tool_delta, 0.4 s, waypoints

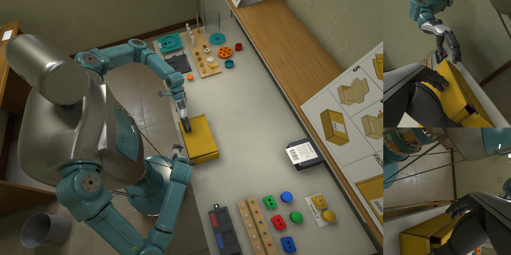R -137 896 311, 39 85 34, -71 5 70, 83, tips 16 -1 125, 21 97 126, 2 97 125. L -149 894 486, 2 99 -17, -32 17 93, 85, tips 15 3 124, 22 -97 126, 4 -97 126. Base. Camera 993, -11 88 45, 99 13 0

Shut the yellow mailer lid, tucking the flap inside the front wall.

R509493487495498481501t500499500i500500500m501500500 L501501506487499503499t500500500i500502500m500500500 B500500500
